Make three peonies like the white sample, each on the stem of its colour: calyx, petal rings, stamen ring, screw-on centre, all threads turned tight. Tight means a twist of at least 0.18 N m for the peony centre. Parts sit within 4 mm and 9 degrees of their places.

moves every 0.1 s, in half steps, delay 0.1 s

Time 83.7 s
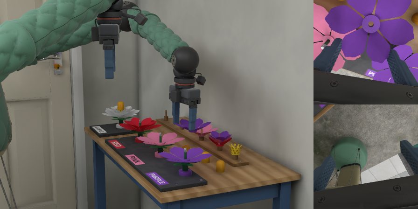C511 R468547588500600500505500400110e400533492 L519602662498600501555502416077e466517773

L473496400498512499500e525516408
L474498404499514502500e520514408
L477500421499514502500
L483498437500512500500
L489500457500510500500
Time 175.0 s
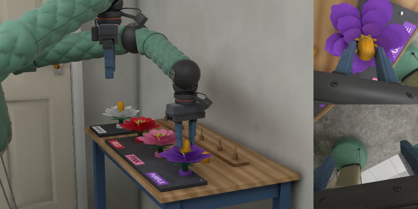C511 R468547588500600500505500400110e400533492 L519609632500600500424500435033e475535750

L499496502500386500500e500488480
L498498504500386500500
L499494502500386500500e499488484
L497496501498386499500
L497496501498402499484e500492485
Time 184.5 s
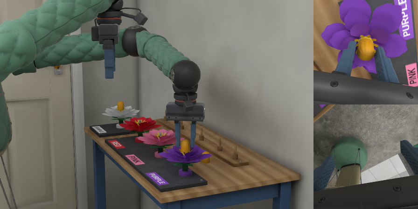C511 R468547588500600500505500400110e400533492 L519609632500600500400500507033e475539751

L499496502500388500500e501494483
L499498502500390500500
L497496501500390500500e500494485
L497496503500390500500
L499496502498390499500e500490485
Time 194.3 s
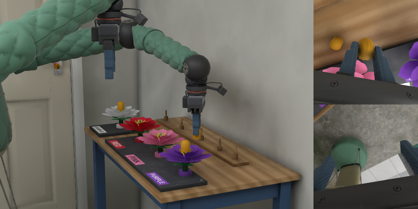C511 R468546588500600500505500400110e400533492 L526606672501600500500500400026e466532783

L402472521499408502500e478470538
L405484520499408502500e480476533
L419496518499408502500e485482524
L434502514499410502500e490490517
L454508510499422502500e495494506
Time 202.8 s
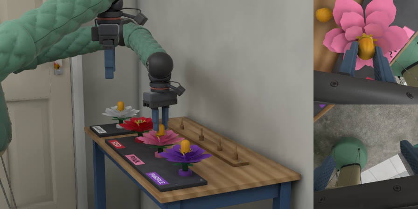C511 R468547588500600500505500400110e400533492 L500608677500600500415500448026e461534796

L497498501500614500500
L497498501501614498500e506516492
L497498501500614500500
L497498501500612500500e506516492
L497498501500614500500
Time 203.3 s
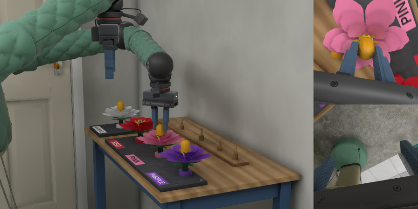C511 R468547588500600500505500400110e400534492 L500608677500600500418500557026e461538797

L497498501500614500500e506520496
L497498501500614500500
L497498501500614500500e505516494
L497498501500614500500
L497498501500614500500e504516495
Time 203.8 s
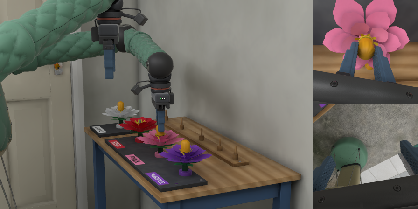C511 R468547588500600500505500400110e399533492 L500608677500600500497500600026e461540797

L497498501500612500500
L497498501500612500500e505514494
L497498501500604500500
L497498501500568500500
L497498501500526500500
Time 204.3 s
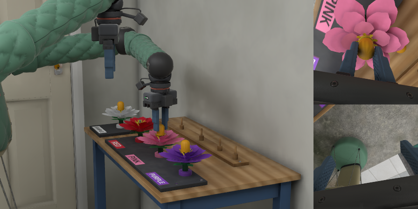C511 R468547588500600500505500400110e399533492 L500608677500600500581500558026e461543797

hold
hold
L497498501500454500510e504496491
L497498501500408500507
L497498501500386500500
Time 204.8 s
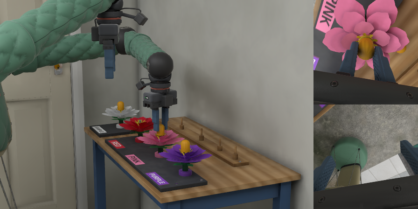C511 R468547588500600500505500400110e399533492 L500608677500600500562500578036e461542797

L499496502500386500500e503496493
L498496504500386500500
L498496504501388498500e503494493
L497498501500388500500
L497496501498386499500e503494493
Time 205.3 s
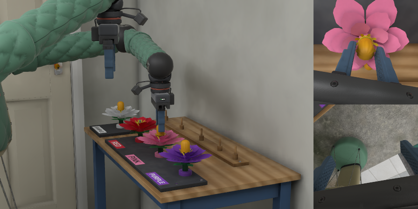C511 R468546588500600500505500400110e399533492 L500608677500600500463500593033e461540797

L499498502500390500500
L499496502500388500500e503490488
L497498501500388500500
L497496501500386500500e503494495
L497496501500386500500
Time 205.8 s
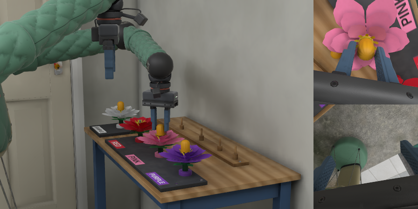C511 R468547588500600500505500400110e400534492 L500608677500600500403500526033e461538797

L498498504500388500500e503494493
L497498503500386500500
L499496502500388500500e503488488
L497496501500390500500
L497496501498386499500
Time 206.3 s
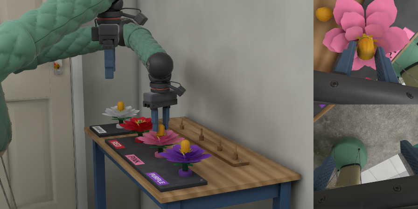C511 R468547588500600500505500400110e400533492 L500608677500600500429500430033e461534796

L497498501498388499500e503494493
L499498502500390500500
L497496501500388500500e504486486
L497498501500400500484
L499496502500480500500
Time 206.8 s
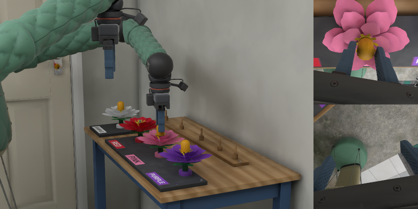C511 R468547588500600500505500400110e399533492 L500608677500600500524500403033e460530795

L499496502500564500500e505518498
L497498503498604499500
L497498501500612500500e506520496
L497498501500612500500
L497498501500614500500e506520496
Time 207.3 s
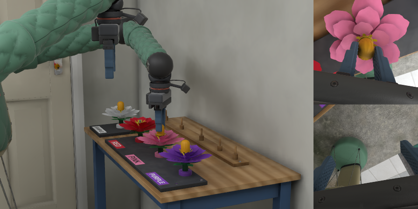C511 R468547588500600500505500400110e400533492 L500608677500600500461500408026e461532796

L497498501500614500500
L497498501500616500500e506522496
L497498501500612500500
L497498501500610500500e506516492
L497498501500610500500
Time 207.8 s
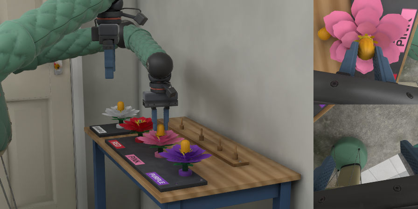C511 R468547588500600500505500400110e399533492 L500608677500600500401500487026e461536797

L497498501500614500500e506522496
L499498502500612500500
L499498502500614500500e506514492
L499498502500614500500
L499498502500612500500e505516494
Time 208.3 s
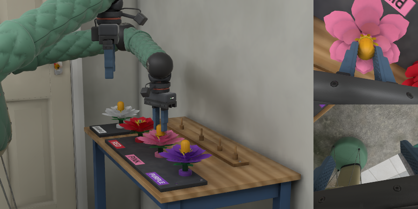C511 R468547588500600500505500400110e399533492 L500608677500600500440500580026e461539797

L499498502500612500500
L499498502500610500500e505516494
L499498502500614500500
L499498502500614500500e504514495
L499498502501612498500
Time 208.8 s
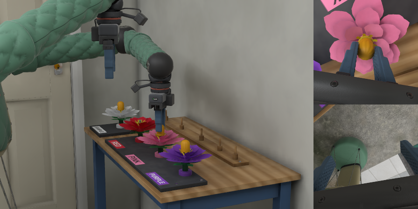C511 R468547588500600500505500400110e400533492 L500608677500600500538500592026e461542797

L497498501501606498500
L497498501500568500500e504512495
hold
hold
L499498502500500500500
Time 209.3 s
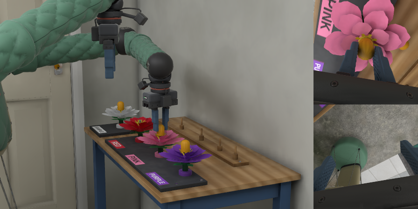C511 R468547588500600500505500400110e399533492 L500608677500600500584500554026e461543797

hold
L497498501500492500510
L497498501500454500507
L497498501500412500500e503498493
L499496502500392500500
L499496502500388500500e503496493
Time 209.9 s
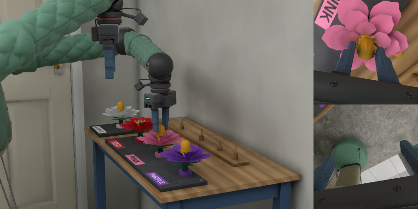C511 R468547588500600500505500400110e399533492 L500609677500600500554500584033e461542797

L497496501500388500500
L497496501501390498500e503494493
L497498501501386498500
L499496502500386500500e503494493
L498498504498386499500
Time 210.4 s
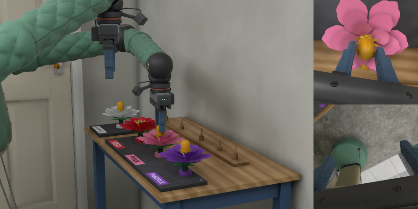C511 R468547588500600500505500400110e400533492 L500608677500600500465500594033e461540797

L498496504498386499500e503494495
L497498503500386500500
L497496501500388500500e504490486
L497498501500388500500
L497496501500388500500e503496493
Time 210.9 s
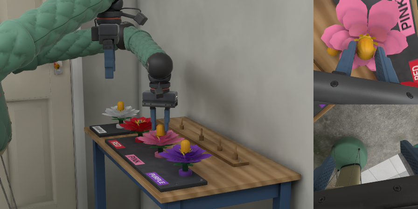C511 R468547588500600500505500400110e399533492 L500608677500600500401500515033e461537797

L499496502498386499500e504492491
L499496502498390499500
L497496501500388500500e504494491
L497498501499388502500e503488488
L497498501500388500500
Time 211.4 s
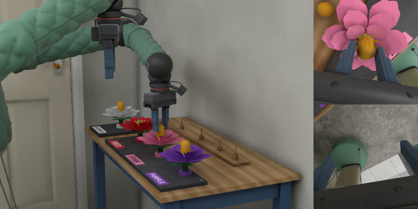C511 R468547588500600500505500400110e399533492 L500608677500600500437500423033e461534796

L497498501500388500500
L497496501498388499500e503490488
L498498504498402499484
L497496501500482500500
L497498501500564500500e507518494
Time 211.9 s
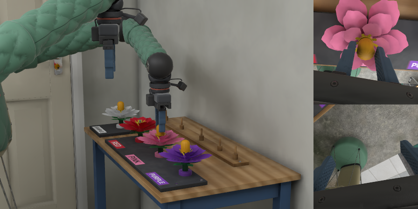C511 R468547588500600500505500400110e400533492 L500608677500600500532500405033e460529795

L499498502500604500500
L499498502500614500500e507522494
L497498501500612500500
L497496501500612500500e506520496
L497496501500614500500
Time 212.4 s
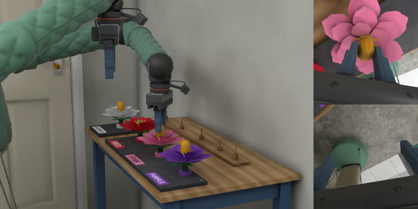C511 R468547588500600500505500400110e400534492 L500609677500600500452500412026e461533796

L497496501500610500500e506520496
L497496501500612500500
L497496501500616500500e506520496
L497496501500612500500
L497496501500614500500e505514494
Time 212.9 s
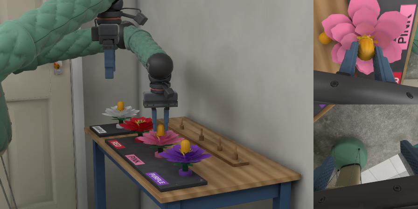C511 R468547588500600500505500400110e399533492 L500609677500600500400500498026e461537797

L499496502500614500500
L499496502500610500500e505516494
L499496502500612500500
L499496502500612500500e505514494
L499496502500612500500
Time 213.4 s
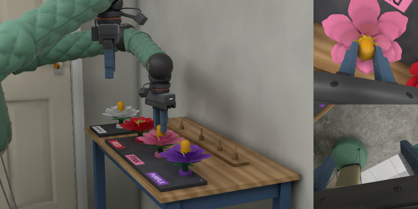C511 R468546588500600500505500400110e399533492 L500609677500600500448500586026e461540797

L499496502500610500500e505514494
L499496502500612500500
L499496502500614500500e504514495
L499496502500612500500
L497496501500606500500e504514495
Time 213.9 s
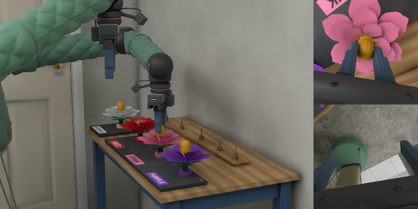C511 R468547588500600500505500400110e399533492 L500609677500600500547500588026e461543797

L497496501500568500500
L497496501500524500500
hold
hold
L497496501500458500510
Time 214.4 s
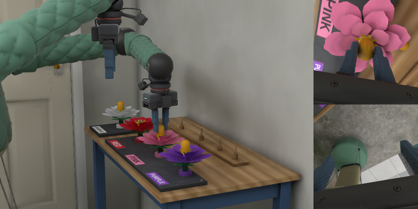C511 R468547588500600500505500400110e399533492 L500609677500600500584500554026e461544797

L497496501500414500507e503496493
L499496502500396500500
L499496502500396500500
L499496502500396500500e503496493
L498498504501398498500
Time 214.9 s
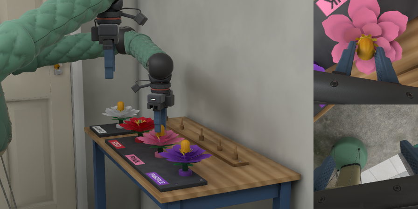C511 R468547588500600500505500400110e399533492 L500609677500600500531500595033e461543797

L497496501501396498500e503494493
L497498501498396499500
L497496501498396499500e503498493
L497498503500398500500
L499498502500396500500e504494491
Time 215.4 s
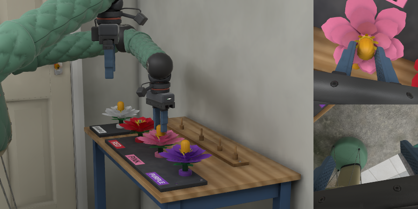C511 R468547588500600500505500400110e400533492 L500609677500600500440501580033e461540797

L499498502500398500500
L497496501500398500500e503494493
L497496501500396500500
L497496501500394500500e503494493
L497498501497398501500e502490490
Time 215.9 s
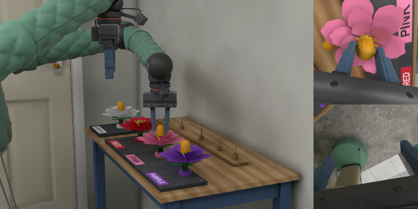C511 R468547588500600500505500400110e399533492 L500608677501600500400501497033e461537797

L497498501498400499500
L499496502500398500500
L499496502500396500500e504494491
L498498504500398500500
L497496501500398500500e504492491
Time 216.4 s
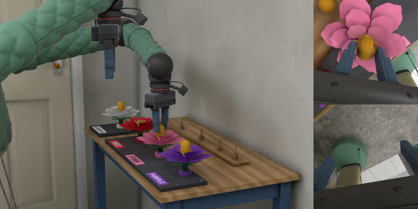C511 R468546588500600500505500400110e400533492 L500609677500600500445500416033e461534796

L497496501498396499500
L497496501498398499500e502490490
L497498503500412500484
L497496501500484500500
L497498501500564500500e507516494
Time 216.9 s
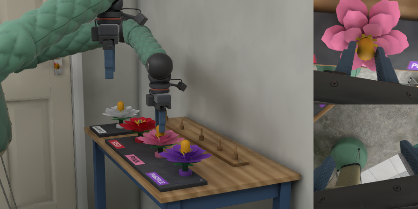C511 R468547588500600500505500400110e400534492 L500609677500600500532500405033e460530795

L499498502500606500500
L499498502500614500500e506522496
L499498502500614500500
L499498502500612500500e507522494
L499498502500614500500
